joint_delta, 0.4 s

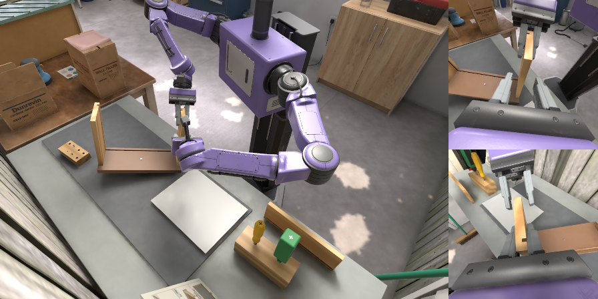R joints 111 37 67 132 36 34 42, 406 74 969, 37 73 -57, 93 -32 18, 19. L joints 75 71 101 109 119 80 -114, 433 153 968, -19 -84 -51, -93 32 -19, 45. Torso joints 699. Base. Camera 644 773 1624, -35 -58 -74, -88 48 4

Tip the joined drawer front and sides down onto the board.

R499502501506490506502481 L494501504506499495503500 B500500500
